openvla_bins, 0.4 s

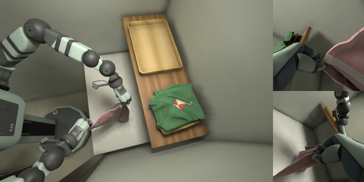R -237 150 617, 3 8 100, 51 -86 6, 0, tips 12 30 105, 15 42 105, 2 40 106, -11 38 102. L -62 60 667, 6 48 87, -64 -66 41, 0, tips 15 -31 105, 23 -41 105, 3 -39 105, -10 -38 102. Base. Camera 965, 10 -32 -94

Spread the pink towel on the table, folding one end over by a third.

127 129 132 128 128 128 0 128 128 128 128 128 128 128 128 128 128 128 128 128 130 132 128 128 128 0 128 128 128 128 128 128 128 128 128 128 128 128 128 128 128
